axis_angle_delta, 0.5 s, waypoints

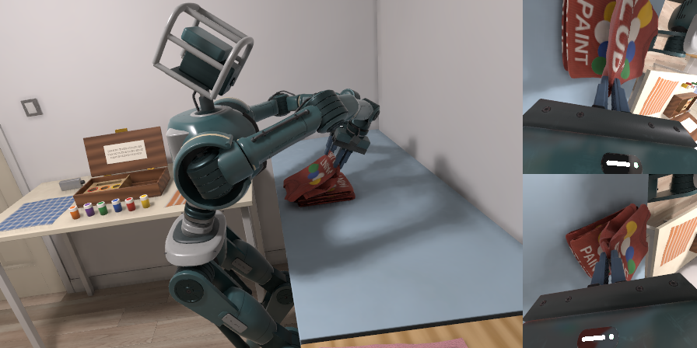R 403 149 936, -45 17 -88, -89 -1 45, 6. L 394 277 936, -45 -14 -88, -89 -2 45, 8. Base. Camera 207 -964 1408, -6 92 -39, 99 0 -15

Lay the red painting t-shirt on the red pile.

right position: 2.3 0.2 -3.3; rotation: -0.41 0.89 0.18 0.7; gripper: 0.6
left position: 2.3 0.2 -3.4; rotation: 0.05 -0.97 0.24 1.0; gripper: 0.7
base: 0.0 0.0 0.0
